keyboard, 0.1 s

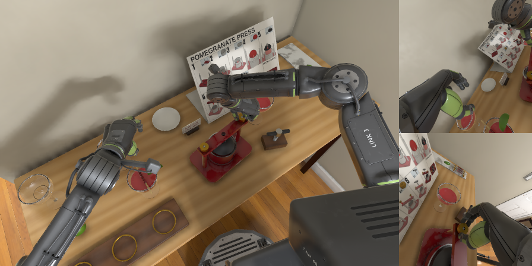R 134 722 481, -3 100 -1, 96 3 27, 21, tips 14 29 124, 24 65 125, 5 65 125, -10 43 56, -22 42 51. L -190 608 330, 0 95 31, -1 31 -95, 44, tips 15 -18 124, 24 -77 125, 7 -76 125, -10 -41 66, -21 -40 59. Base. Camera 915, -2 87 50, 100 2 0

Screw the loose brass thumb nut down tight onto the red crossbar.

R> d1 w1 x15 thumb -2 -14 9 index 1 6 3 middle 0 6 3
